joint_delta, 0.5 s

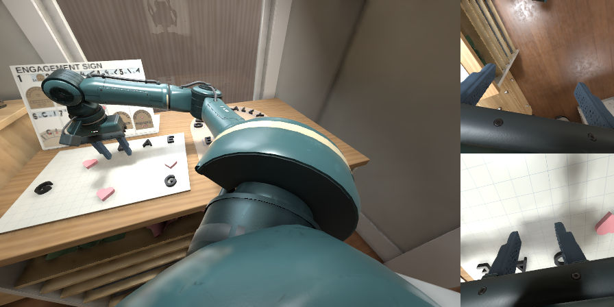R joints 86 52 -74 91 80 -105 91, 509 -324 884, 6 -12 -99, 82 58 -2, 48. L joints 154 34 -120 92 -40 101 -131, 378 175 1136, 0 0 -100, 0 100 0, 110. Torso joints 259. Base. Head -72 40. Camera 56 -81 1196, 24 -73 -64, -95 -31 0

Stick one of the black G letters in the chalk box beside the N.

R535221462195426533479500 L500501500502500498501500 T501 B500500500
